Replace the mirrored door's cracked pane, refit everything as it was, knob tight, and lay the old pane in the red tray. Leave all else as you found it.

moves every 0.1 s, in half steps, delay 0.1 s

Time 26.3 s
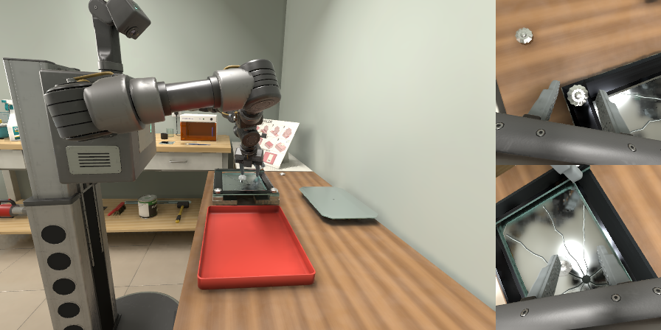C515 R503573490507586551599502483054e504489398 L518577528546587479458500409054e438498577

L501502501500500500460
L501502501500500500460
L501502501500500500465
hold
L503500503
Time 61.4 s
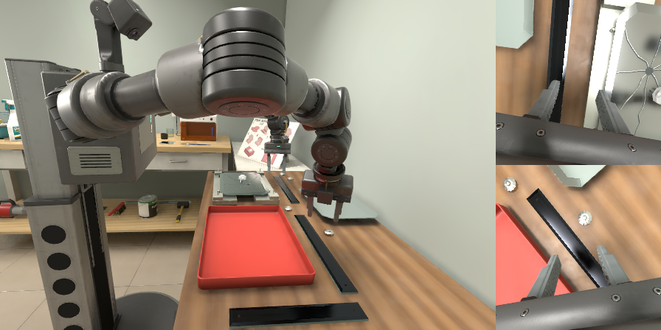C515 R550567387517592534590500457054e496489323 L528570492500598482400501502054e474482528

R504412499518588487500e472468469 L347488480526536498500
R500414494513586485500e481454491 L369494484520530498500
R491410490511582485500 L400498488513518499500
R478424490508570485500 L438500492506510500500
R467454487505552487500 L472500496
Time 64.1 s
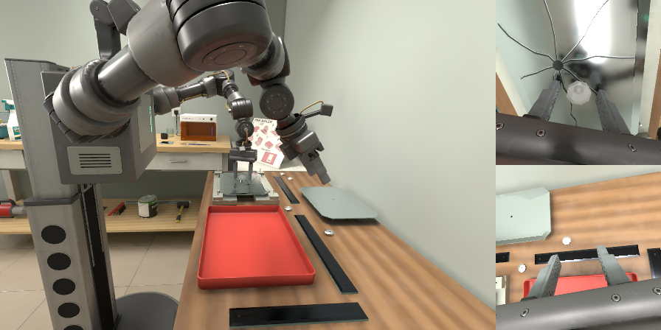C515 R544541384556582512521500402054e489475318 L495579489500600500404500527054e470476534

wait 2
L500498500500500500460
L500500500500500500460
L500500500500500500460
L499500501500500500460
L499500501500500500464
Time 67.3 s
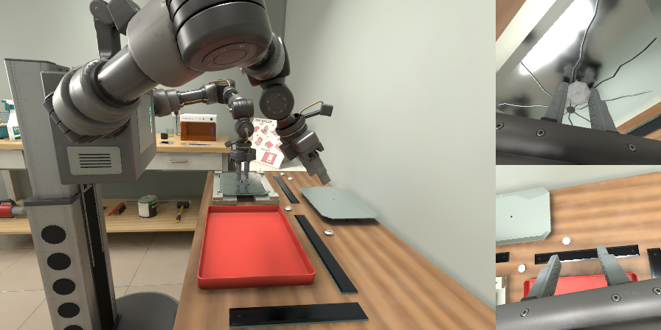C515 R544541384556582512521500402054e489475318 L495579489500600500568500573030e471486539

L501498501500404500500e499494501
L501498501500446500500
hold
hold
hold
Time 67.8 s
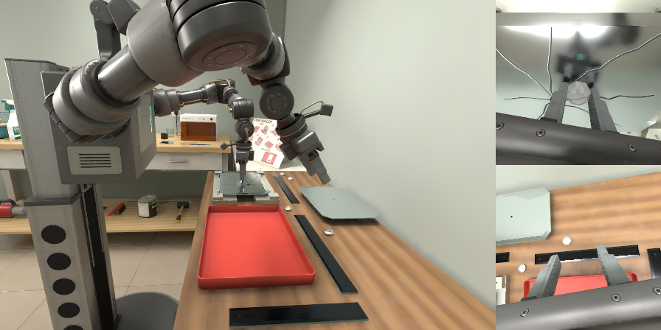C515 R544541384556582512521500402054e489475318 L495579489500600500511500599030e471485538

L500500500500500500500
hold
hold
hold
L500500500500500500516
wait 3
L500500500500520500500
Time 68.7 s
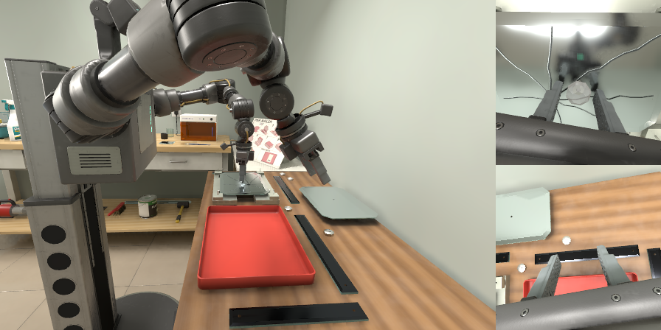C515 R544541384556582512521500402054e489475318 L495579489500600500510500599046e471485538

L500498500500562500500
L499498501500602500500
L499498501500620500500e497482497
L500498500499624501500
L500498500500626500500e498478491
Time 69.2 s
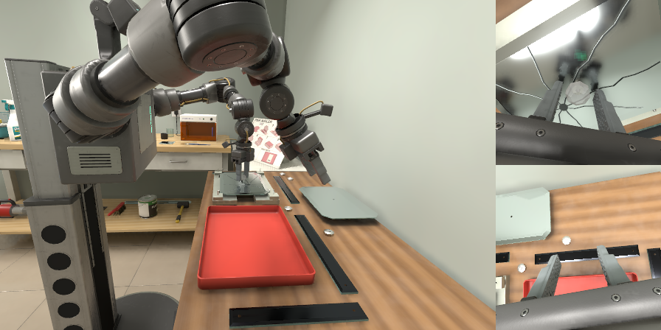C515 R544541384556582512521500402054e489475318 L495579489500600500562500578046e470484538

L500500500500626500500
L500500500499624499500
L499500499500624500500e499482493
L499500501500624500500
L500500500500624500500e499478487
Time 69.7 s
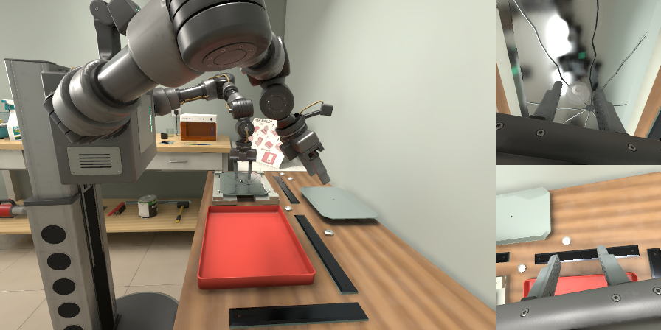C515 R544541384556582512521500402054e489475318 L495579489500600500599500484046e470480536

L500500500500624500500
L500500500500626500500
L500498500499626499500e498480489
L500500500499624499500
L500498500500624500500
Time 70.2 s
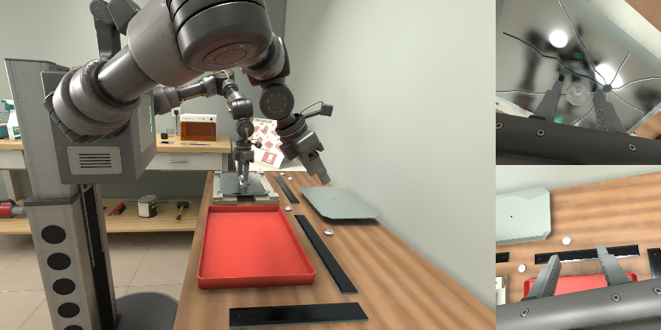C515 R544541384556582512521500402054e489475318 L495579489500600500535500406046e470475534

L500500500500624500500e499496499
L500500500500624500500
L500500500500624500500
L500498500500626500500e501504501
L499500499499626499500
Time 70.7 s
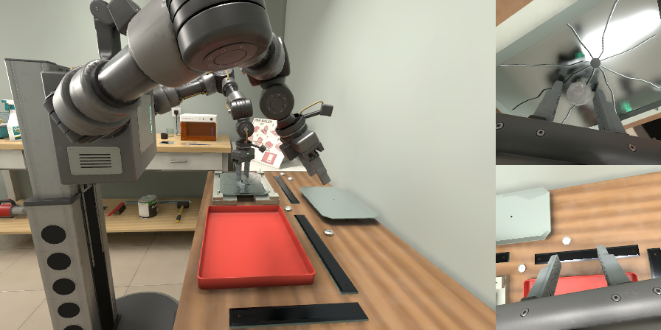C515 R544541384556582512521500402054e489475318 L495579489500600500436500424046e469472532

L500500500499624499500
L500500503500624500500e499494499
L500500500500626500500e500504503
L499500499500624500500
L500500500500624500500
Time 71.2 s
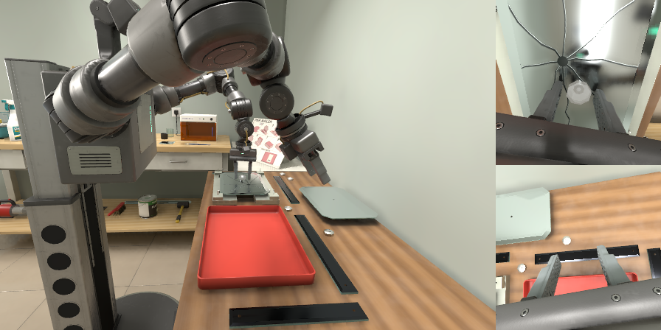C515 R544541384556582512521500402054e489475318 L495578489500600500402500519046e469473532

L500500500500606500500
L500500500500564500500
L500498500500524500500
hold
L500500500
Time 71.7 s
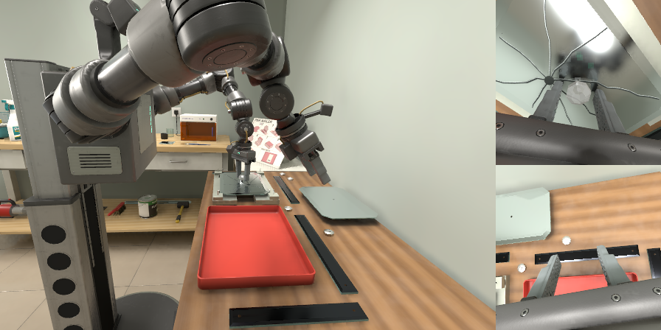C515 R544541384556582512521500402054e489475318 L495579489500600500438500578046e469471531

hold
hold
L500500500500500500460
L500500500500500500460
L500500500500500500460
hold
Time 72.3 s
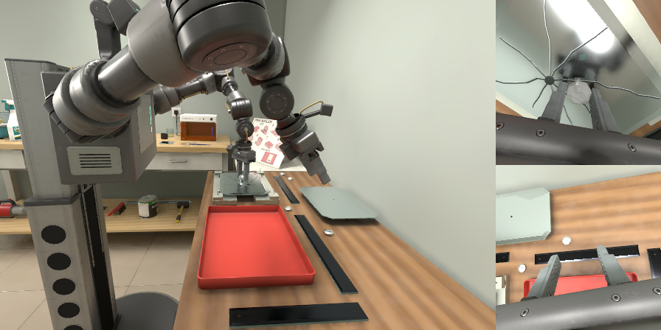C515 R544541384556582512521500402054e489475318 L495579489500600500438500578031e469471531

L500498500500482500500
L500498500500440500500
L500498500500398500500
L500498500500380500500
L500498500500376500500e501514510
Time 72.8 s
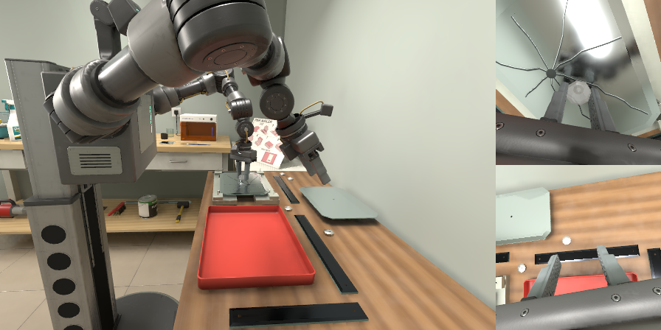C515 R544541384556582512521500402054e489475318 L495579489500600500414500552030e469473533

L500498500500376500500
L500498500500376500500
L501498499500376500500
L501498499500376500500e503514506
L501498499500376500500
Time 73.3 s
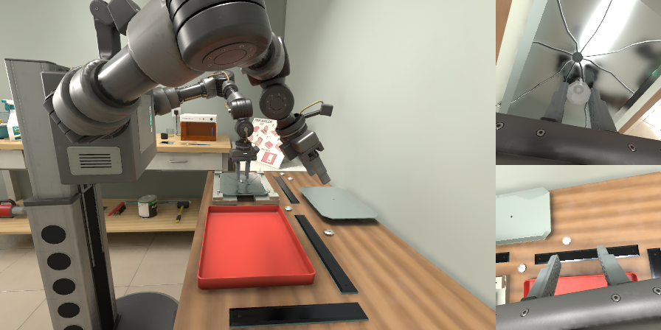C515 R544541384556582512521500402054e489475318 L495579489500600500412500452030e470478536

L501498499500374500500
L503498500500374500500
L503498500499376501500e500512506
L503498500499376501500
L503498500499376501500
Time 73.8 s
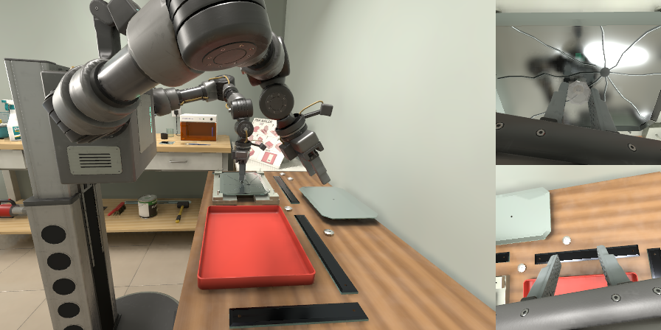C515 R544541384556582512521500402054e489475318 L495579489500600500499500400030e470482537

L501498501499376501500
L501498501499374501500e501514504
L501498501499374501500
L501498501499376501500e499494501
L501498501499374501500
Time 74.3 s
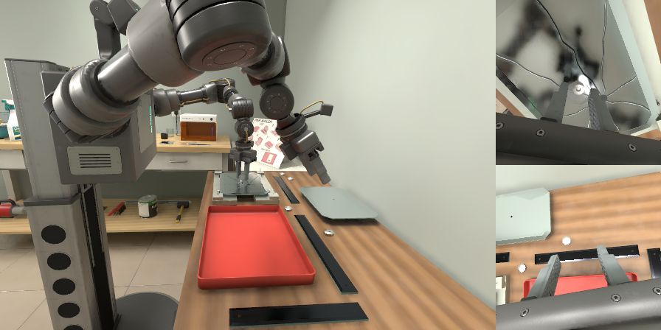C515 R544541384556582512521500402054e489475318 L495578488500600500586500449030e470485539

L501498501500376500500e499498501
L500498503500374500500
L500498503500374500500e499494499
L500498503500374500500e499490499
L500498503500376500500
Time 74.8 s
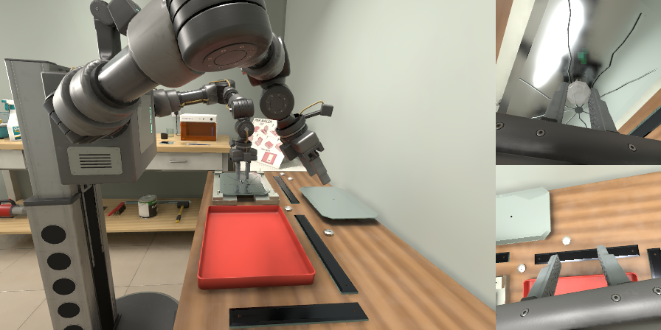C515 R544541384556582512521500402054e489475318 L495578488500600500586500550030e470486539

L500498503500376500500
L500498503500392500500e500512506
L499498501500436500500
hold
hold
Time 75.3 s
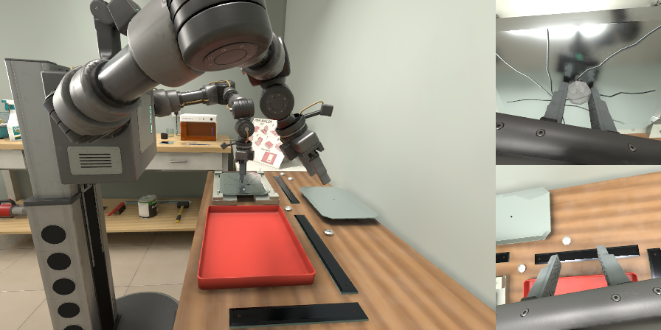C515 R544541384556582512521500402054e489475318 L495578489500600500515500599030e471487539

hold
L499498501500500500516
hold
hold
hold
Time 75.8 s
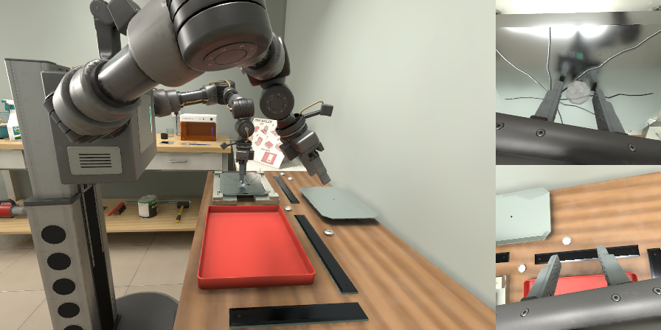C515 R544541384556582512521500402054e489475318 L495578489500600500513500599046e470487539

L500500500500518500500
L500500500500562500500
L500500500500602500500e499484496
L500500500500620500500
L500500500500622500500
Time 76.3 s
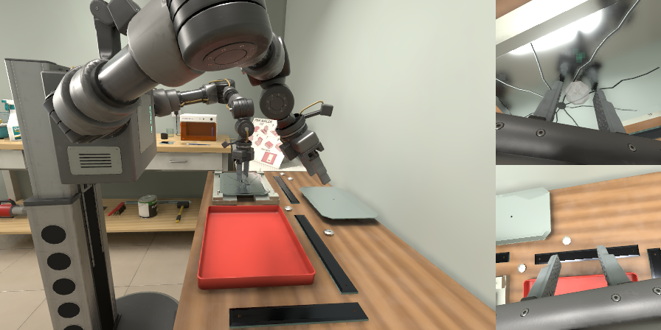C515 R544541384556582512521500402054e489475318 L495578489500600500556500583046e470486539

L500500500500624500500e499482493
L500498500500626500500
L499498499500626500500
L499500499500624500500e497480494
L500500500500624500500
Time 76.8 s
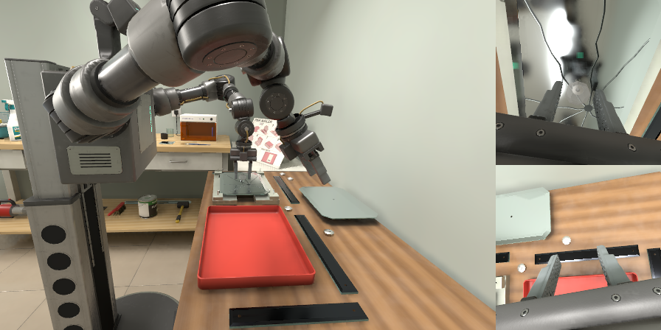C515 R544541384556582512521500402054e489475318 L495578489500600500600500492046e470481537

L500500500500624500500
L500500500499624499500e498482491
L499500501499624499500
L499498501500624500500
L500498500500626500500
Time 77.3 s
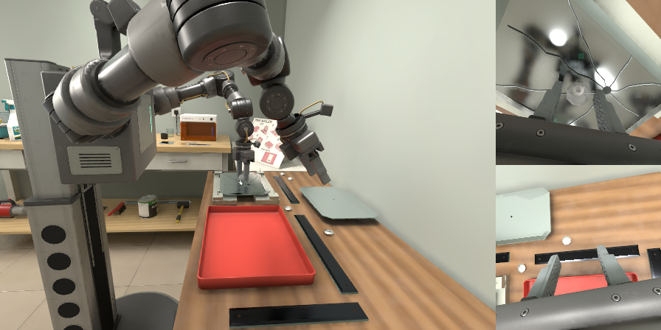C515 R544541384556582512521500402054e489475318 L495578489500600500543500410046e470477535

L501500499500626500500e499480487
L500502500500624500500
L500500500500624500500
L500498500500626500500e499498501
L500498500500626500500
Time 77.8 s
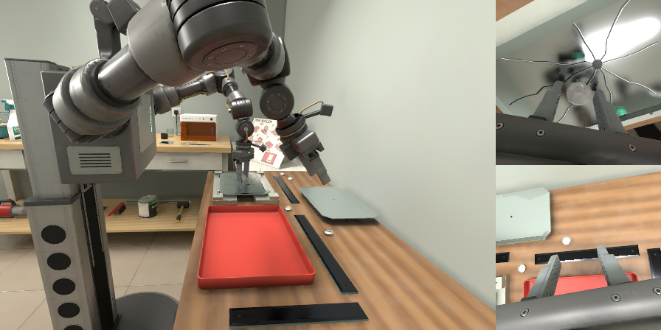C515 R544541384556582512521500402054e489475318 L495578489500600500442500418046e469473532

L500500500499626499500
L500500500499624499500e498500504
L499500501500624500500
L500500500500624500500
L500500500500624500500
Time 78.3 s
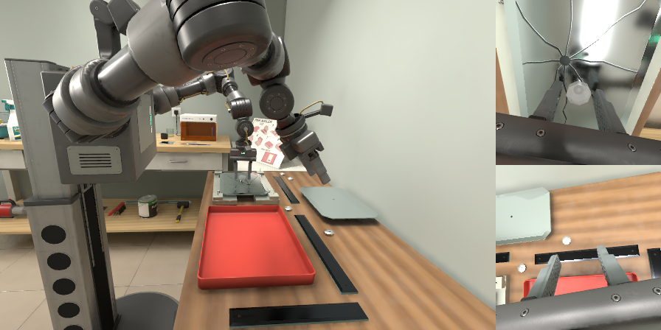C515 R544541384556582512521500402054e489475318 L495578489500600500401500511046e469473533

L499500499500624500500
L500500500500608500500
L500500500500564500500
hold
hold
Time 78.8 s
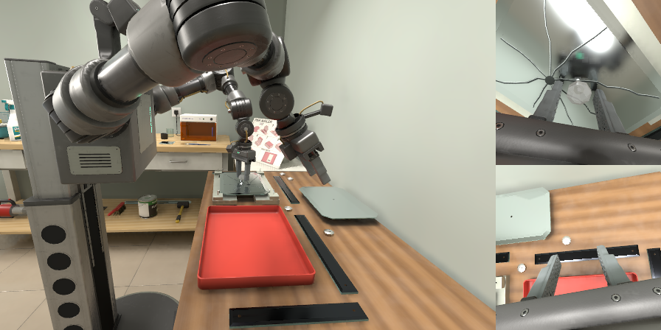C515 R544541384556582512521500402054e489475318 L495578489500600500438500579046e469470530

hold
L500498500500500500460
L500498500500500500460
L500500500500500500460
L499500501500500500460
hold
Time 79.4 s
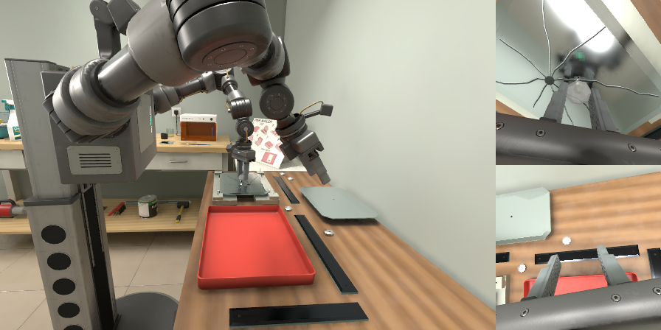C515 R544541384556582512521500402054e489475318 L495578489500600500439500580030e469470530

hold
L500500500500482500500
L500500500500438500500
L500500500500398500500
L500500500500380500500
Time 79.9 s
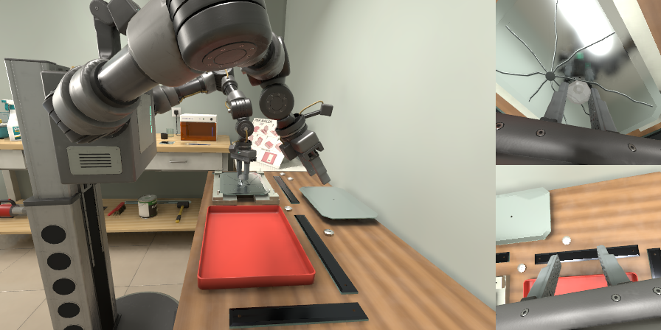C515 R544541384556582512521500402054e489475318 L495578489500600500421500562030e469471531

L500500500500378500500e501514510
L500500500500376500500
L500500500500376500500
L500500500500376500500
L501500499500374500500e502516509
